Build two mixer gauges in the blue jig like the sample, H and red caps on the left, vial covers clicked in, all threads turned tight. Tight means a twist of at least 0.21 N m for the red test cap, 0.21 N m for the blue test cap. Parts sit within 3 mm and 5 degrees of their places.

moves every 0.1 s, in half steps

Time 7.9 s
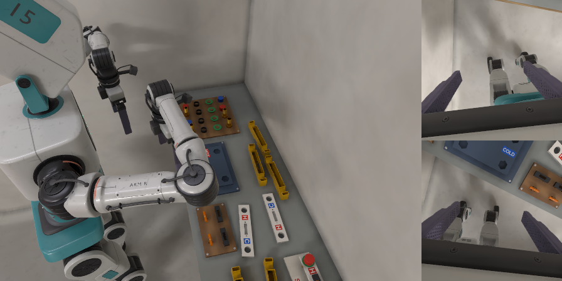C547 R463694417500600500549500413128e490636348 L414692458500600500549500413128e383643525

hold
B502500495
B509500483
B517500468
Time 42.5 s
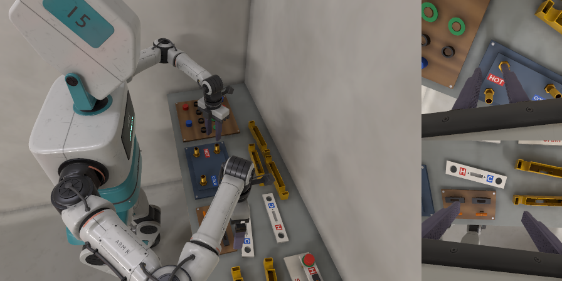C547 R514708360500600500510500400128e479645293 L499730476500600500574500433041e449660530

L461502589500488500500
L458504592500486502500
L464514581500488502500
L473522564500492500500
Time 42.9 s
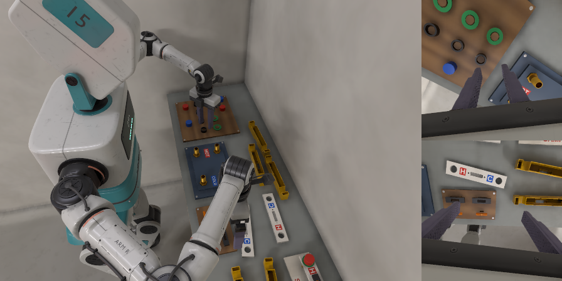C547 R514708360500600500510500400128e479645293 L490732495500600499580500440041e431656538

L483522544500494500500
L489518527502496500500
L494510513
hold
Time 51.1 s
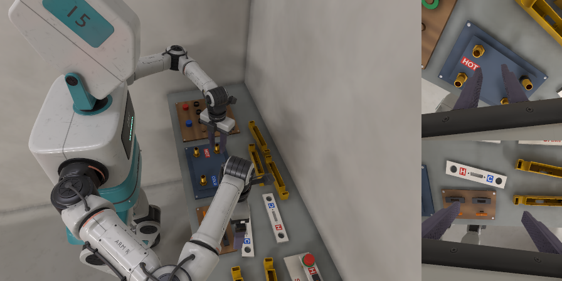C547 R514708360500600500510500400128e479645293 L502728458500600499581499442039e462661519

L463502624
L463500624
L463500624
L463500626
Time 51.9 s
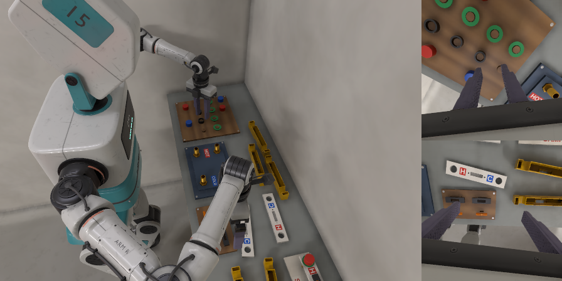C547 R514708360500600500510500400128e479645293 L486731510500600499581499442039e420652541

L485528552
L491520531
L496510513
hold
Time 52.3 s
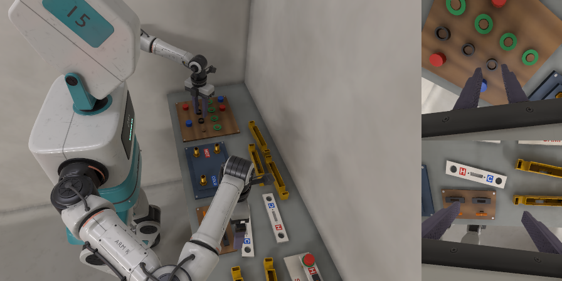C547 R514708360500600500510500400128e479645293 L485735516500600500581500442039e416652542

hold
hold
L502508500
L502520500
L500534500
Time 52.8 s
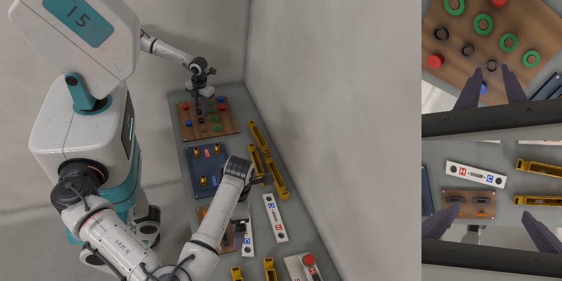C547 R514708360500600500510500400128e479645293 L485738516500600500581500442039e416652542

L500544500
L500538500
L500524500
L500514500
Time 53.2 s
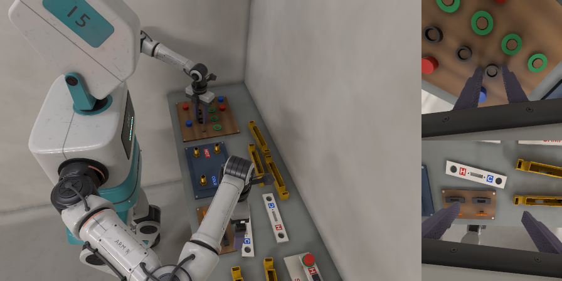C547 R514708360500600500510500400128e479645293 L485745516500600500581500442039e418654541

L500508500
L500506500
hold
hold
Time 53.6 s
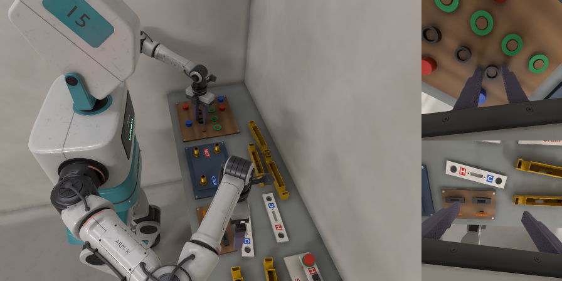C547 R514708360500600500510500400128e479645293 L485746516500600500581500442039e418655541

L500500500502500500461
hold
hold
hold
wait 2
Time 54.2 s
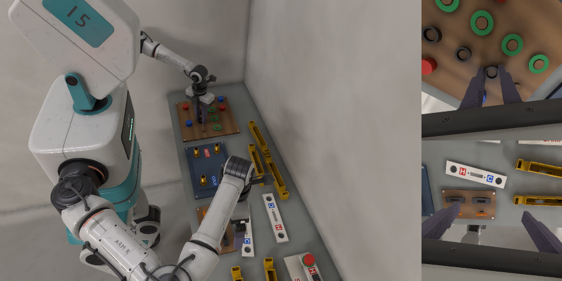C547 R514708360500600500510500400128e479645293 L485746516500600501581501442027e419655541

L500486500
L500468500
L501446496
L500430490
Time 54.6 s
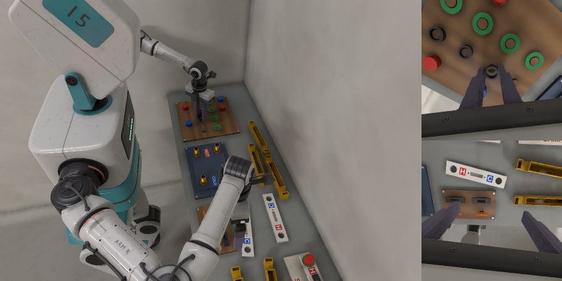C547 R514708360500600500510500400128e479645293 L485739515500600501581500442027e417653542

L501436472
L503452448
L504474417e541500495
L504490393e559512490
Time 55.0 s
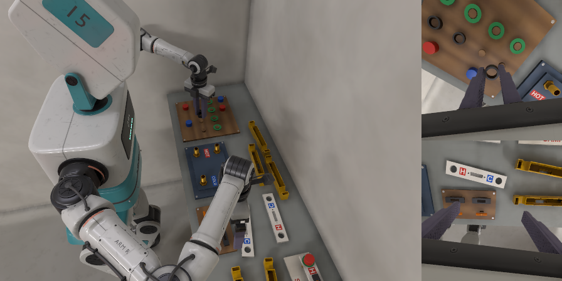C547 R514708360500600500510500400128e479645293 L485728504500600501581500442027e421652541

L506496377e578520481
L506502369
L506502367
L506500367
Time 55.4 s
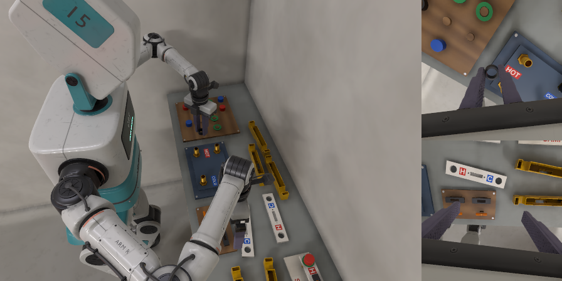C547 R514708360500600500510500400128e479645293 L487728475500600501581501442027e441658534

L506500367
L506500367
L506500369
L507502375
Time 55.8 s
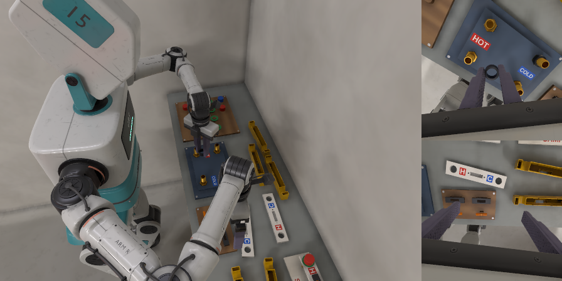C547 R514708360500600500510500400128e479645293 L488728446500600501581501442027e464664516

L505512395
L504522416
L501522443
L501516468
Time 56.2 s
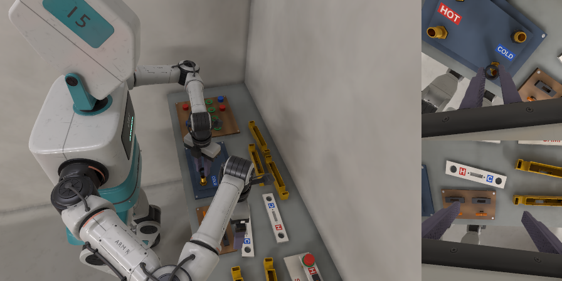C547 R514708360500600500510500400128e479645293 L489732427500600501581501442027e475668500

L501508484
hold
L500500500
hold
hold
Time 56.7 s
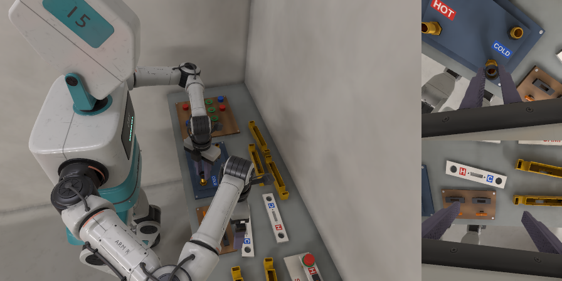C547 R514708360500600500510500400128e479645293 L489733425500600500581500442027e475669498

L500502500
L500504502
L500506502498500500500
L500508500
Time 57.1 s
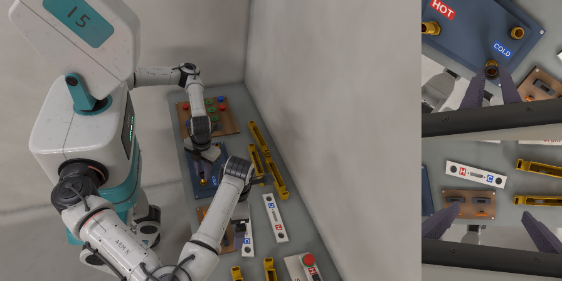C547 R514708360500600500510500400128e479645293 L489734425500600500581500442027e475669499

L500510500
L500512500
L500512500
L500510500
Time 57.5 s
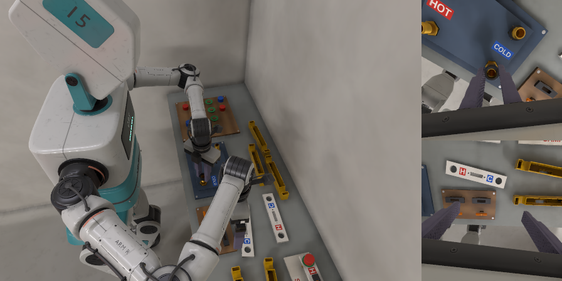C547 R514708360500600500510500400128e479645293 L489736425500600500581500442027e474670499

L500510500
L500512500
L500512500
L500510500
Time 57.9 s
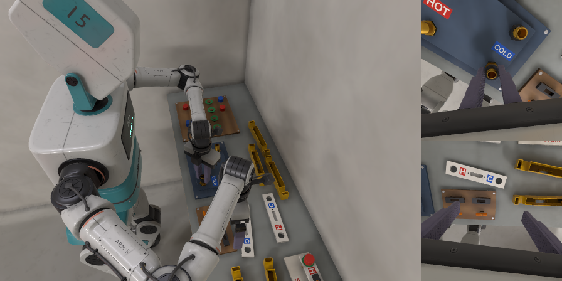C547 R514708360500600500510500400128e479645293 L489739425500600500581500442027e474671499

L500510500
L500510500
L500510500
L500512500
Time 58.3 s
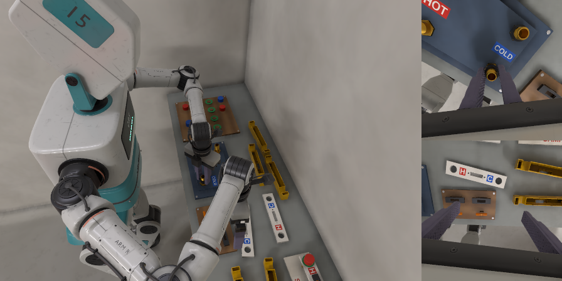C547 R514708360500600500510500400128e479645293 L489741425500600500581500442027e474672499

L500512500
L500510500
L500506500
L500504500500500500512
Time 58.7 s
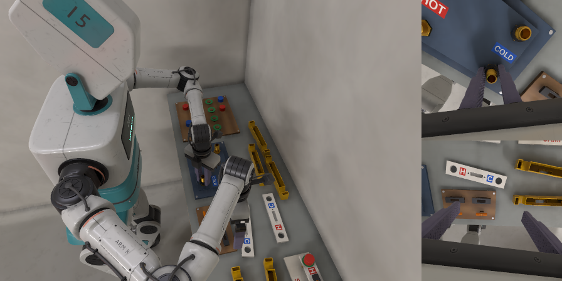C547 R514708360500600500510500400128e479645293 L489743425500600500581500442027e473673499

hold
L500500500
hold
hold
hold
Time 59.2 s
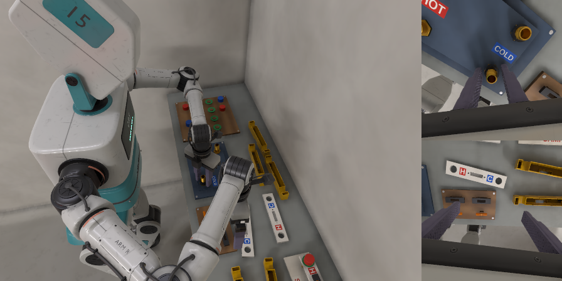C547 R514708360500600500510500400128e479645293 L489743425500600500581500442039e473673499

L500486500
L500470502
L499452508
L499440516
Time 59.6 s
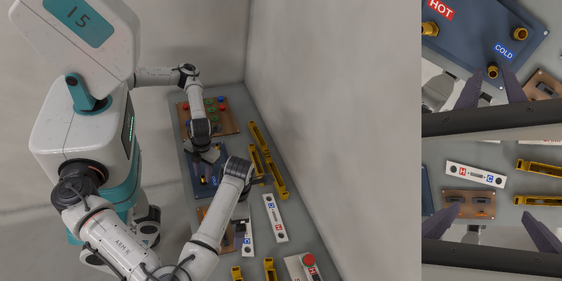C547 R514708360500600500510500400128e479645293 L489735426500600500581500442039e474670500

L497448540
L495466566
L495484592
L493496612
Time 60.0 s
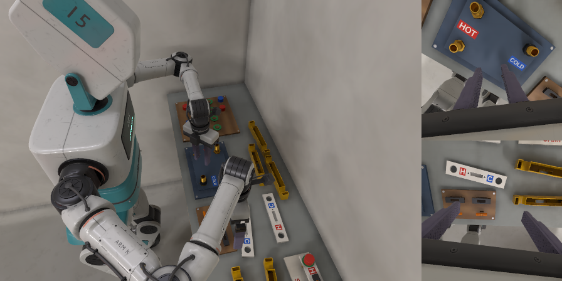C547 R514708360500600500510500400128e479645293 L488728443500600499581499442039e467665512

L491500624
L491500628e405468585
L490500630
L490500630
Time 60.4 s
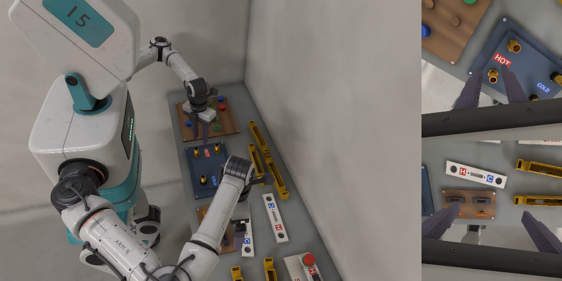C547 R514708360500600500510500400128e479645293 L486728472500600499581499442039e445659532

L490502630
L490502630
L492500631
L493500629
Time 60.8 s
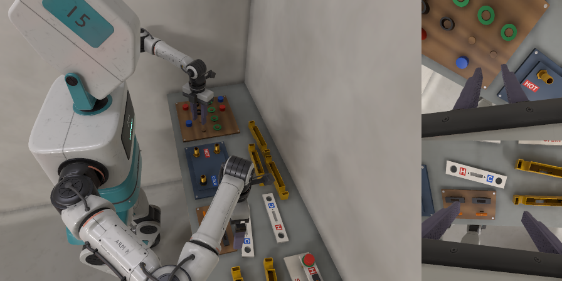C547 R514708360500600500510500400128e479645293 L484728501500600499581499442039e423653541

L491502626
L492504620
L493516602
L495530580
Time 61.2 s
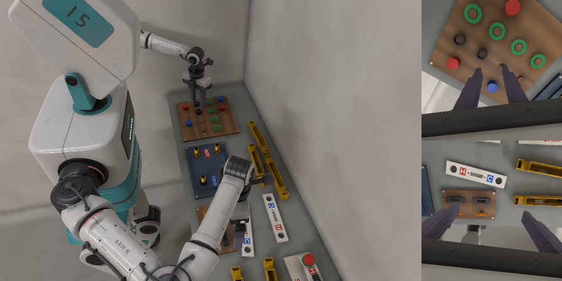C547 R514708360500600500510500400128e479645293 L482731525500600499581499442039e410649542

L497530554
L499522532
L500510514
hold
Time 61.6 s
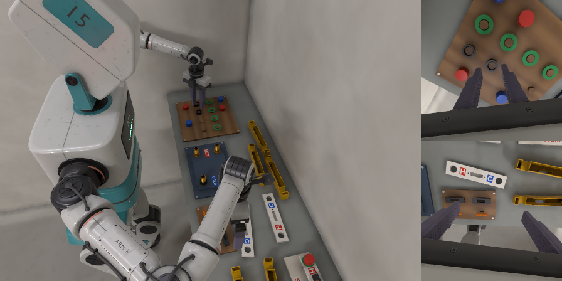C547 R514708360500600500510500400128e479645293 L481735532500600499581500442039e409649542

L500500500
hold
hold
L500508500
L500520500
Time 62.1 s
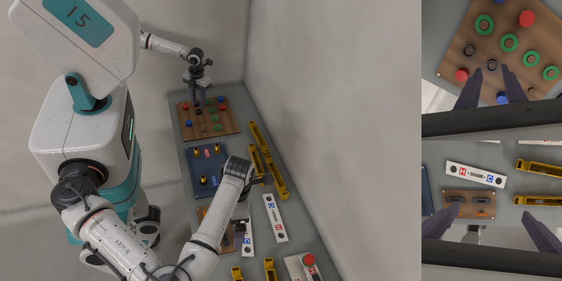C547 R514708360500600500510500400128e479645293 L481736532500600500581500442039e409649542

L500534500
L500542500
L500536500
L500524500
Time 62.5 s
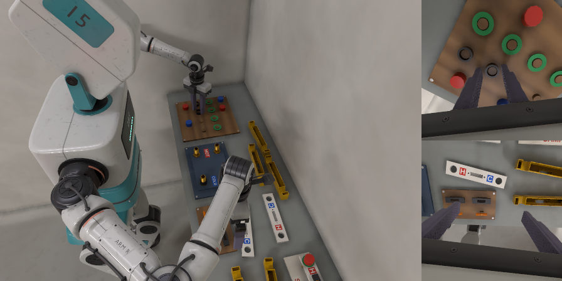C547 R514708360500600500510500400128e479645293 L481744532500600500581500442039e412651542

L500514500
L500510500
hold
L500502498
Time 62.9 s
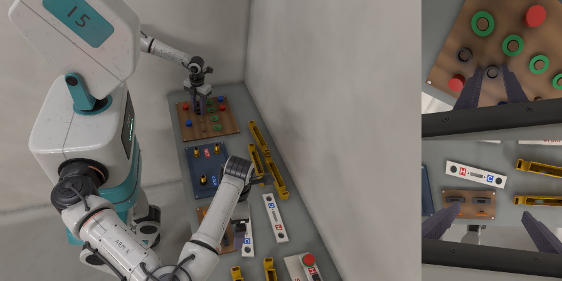C547 R514708360500600500510500400128e479645293 L481746532500600500581500442039e412652542

L500502498500500498461
hold
hold
hold
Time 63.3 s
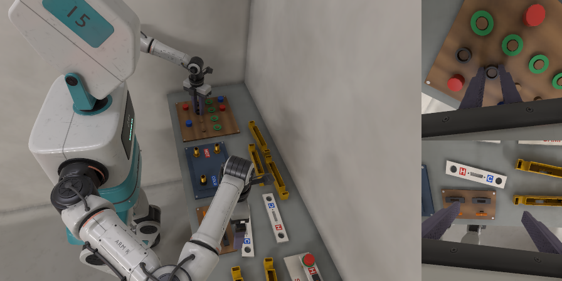C547 R514708360500600500510500400128e479645293 L481746532501600500581499442027e412651542

hold
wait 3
L500486502
L500470500
L500448498
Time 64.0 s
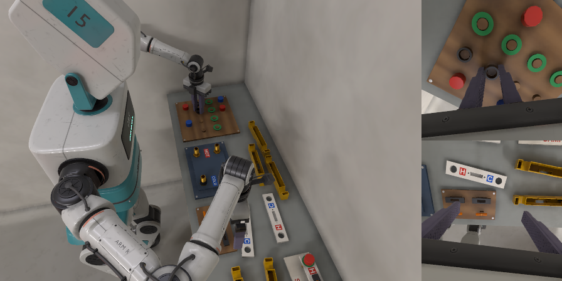C547 R514708360500600500510500400128e479645293 L482744532501600500581499442027e411651542

L499434492
L500442474
L500458451500500502500
L501476423
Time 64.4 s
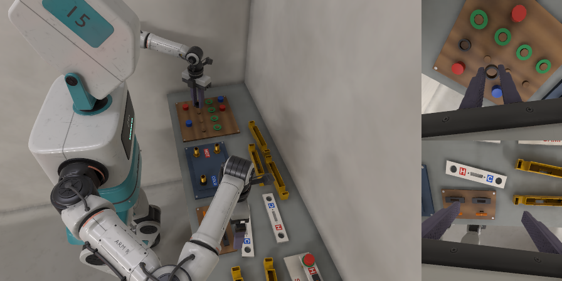C547 R514708360500600500510500400128e479645293 L482731526501600500581500442027e409649542

L498492400
L499498384e545514497
L499500374e560514494
L500502370
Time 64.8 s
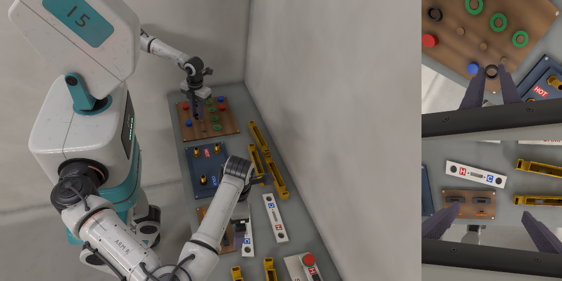C547 R514708360500600500510500400128e479645293 L481729501500600501581500442027e419652541

L500504370
L500508376
L499510386
L497512406
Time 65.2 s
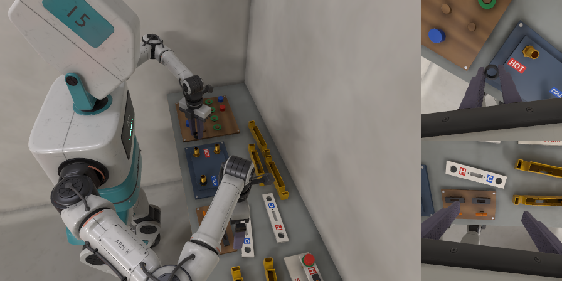C547 R514708360500600500510500400128e479645293 L481731473500600500581500442027e439659535

L500510427
L500508453e541508474
L500506476
L502502490
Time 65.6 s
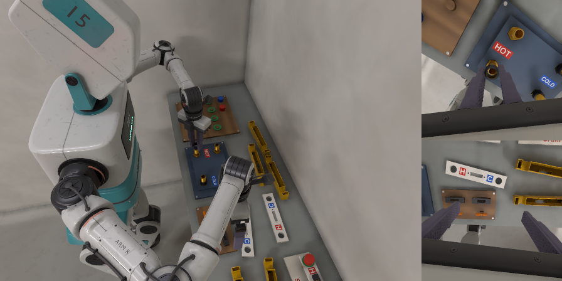C547 R514708360500600500510500400128e479645293 L481733462500600500581500442027e449662529

hold
hold
L498500500
L498502500
L498504500
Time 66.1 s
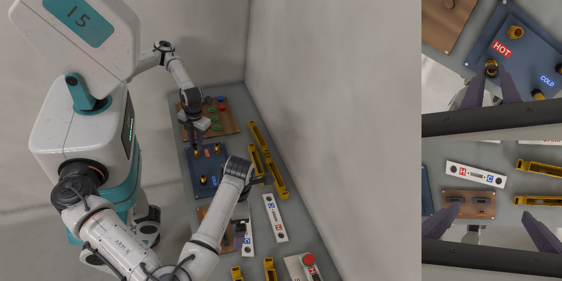C547 R514708360500600500510500400128e479645293 L481733461500600500581500442027e449662529

L500508500
L500510500
L500510500
L500510500
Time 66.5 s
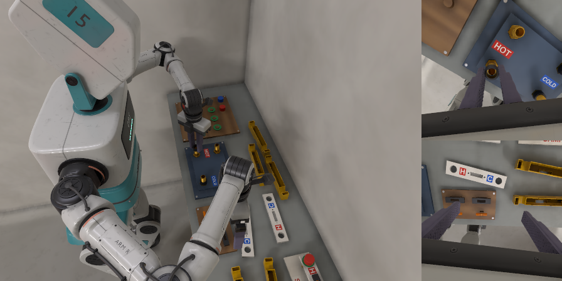C547 R514708360500600500510500400128e479645293 L481735462500600500581500442027e449663529

L500512498
L500512498
L500510500
L500510500
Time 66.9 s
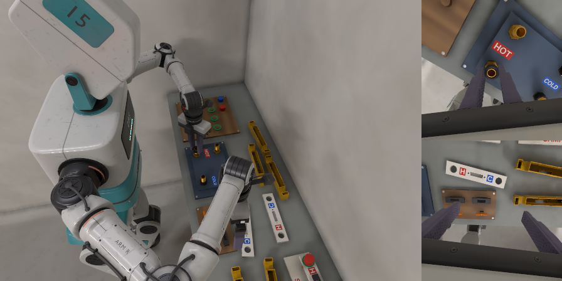C547 R514708360500600500510500400128e479645293 L481737461500600500581500442027e449664529

L500510500
L500510500
L500512500
L500512500
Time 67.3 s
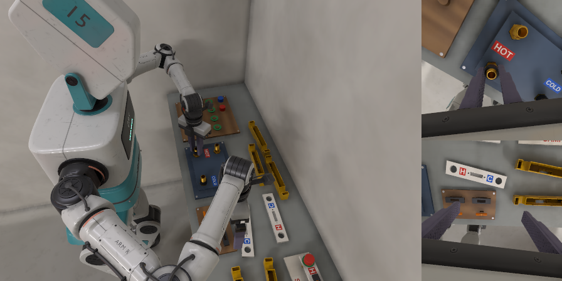C547 R514708360500600500510500400128e479645293 L481740461500600500581500442027e448665529

L500510500
L500510500
L500510500
L500508500
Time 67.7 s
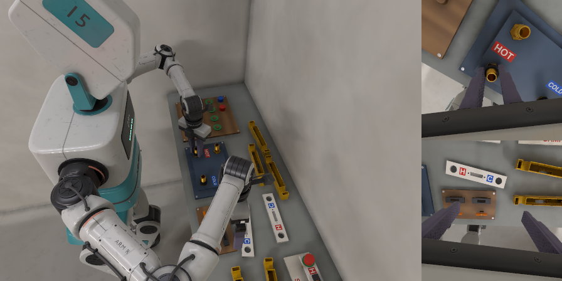C547 R514708360500600500510500400128e479645293 L481742461500600500581500442027e448666529

L500506500
L500502500500500500512
hold
hold
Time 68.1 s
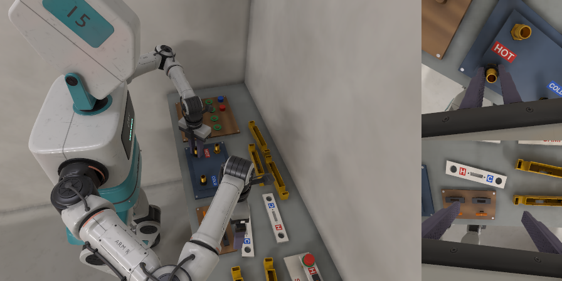C547 R514708360500600500510500400128e479645293 L481743461500600500581500442027e448666528

hold
hold
hold
L500488500
L500474502
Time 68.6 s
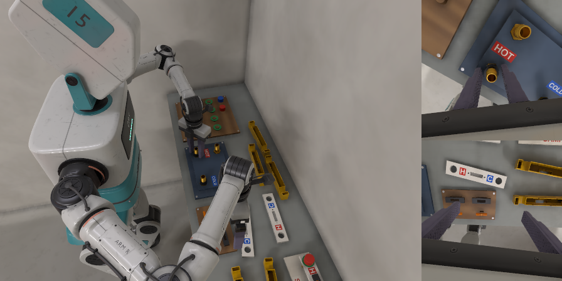C547 R514708360500600500510500400128e479645293 L481742461500600500581500442039e448666529

L501456506
L500444514
L498452534
L499468557
